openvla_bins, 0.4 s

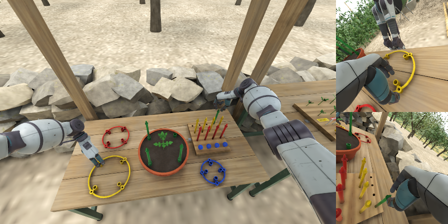R 379 -27 1007, -1 70 71, -84 -39 38, 8, tips 21 38 153, 24 78 155, 8 54 93. L -461 307 875, 0 69 72, -79 -44 42, 61, tips 22 -18 153, 34 -98 154, 9 -99 154. Head 3 46. Camera 909, 0 -70 -72

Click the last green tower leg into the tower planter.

128 132 132 128 129 128 17 128 128 128 128 128 128 128 128 128 128 128 128 128 128 128 131 128 128 128 128 128 128 128 128 128 128 128
